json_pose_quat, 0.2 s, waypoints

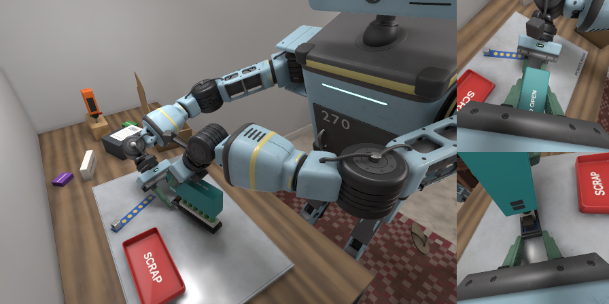R 566 -261 27, -22 74 -64, 96 29 0, 38. L 554 -218 135, 18 -57 -80, -96 -29 -1, 39. Base. Camera 736 298 591, -46 -68 -57, -81 58 -3
{"right": {"position": [0.566, -0.261, 0.027], "rotation": [0.341, -0.541, -0.726, -0.255], "gripper": 0.038}, "left": {"position": [0.554, -0.218, 0.135], "rotation": [0.185, 0.760, -0.567, 0.258], "gripper": 0.039}, "base": [0.000, 0.000, 0.000]}

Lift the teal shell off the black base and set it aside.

{"right": {"position": [0.567, -0.262, 0.024], "rotation": [0.336, -0.541, -0.728, -0.255], "gripper": 0.027}, "left": {"position": [0.553, -0.216, 0.162], "rotation": [0.185, 0.760, -0.567, 0.257], "gripper": 0.026}}
